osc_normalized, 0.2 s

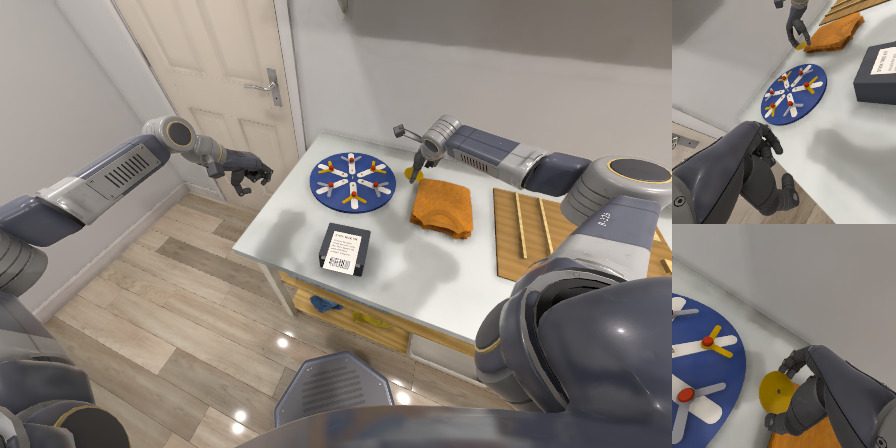R 630 -401 83, 4 6 -100, 79 -61 -1, 59, tips 15 7 125, 24 81 126, 7 80 125, -10 42 59, -21 40 54. L 604 107 132, 0 0 -100, -50 86 0, 18, tips 17 -24 106, 17 -70 108, 6 -44 74, -10 -40 66, -21 -39 60. Base. Head -12 53. Camera 107 -16 583, 59 -12 -80, -21 -98 0

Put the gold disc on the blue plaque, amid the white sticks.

[0.121, 0.256, -0.001, -0.020, 0.015, -0.011, 0.08, 0.000, 0.000, 0.000, 0.000, 0.000, 0.000, 0.000, 0.000, 0.000, 0.000, 0.000, 0.000, 0.000, 0.000, 0.000, 0.000, 0.000, 0.000, 0.000, 0.000, 0.000, 0.62, 0.000, 0.000, 0.000, 0.000, 0.000, 0.000, 0.000, 0.000, 0.000, 0.000, 0.000, 0.000, 0.000, 0.000, 0.000, 0.000, 0.000, 0.000, 0.000, 0.000]
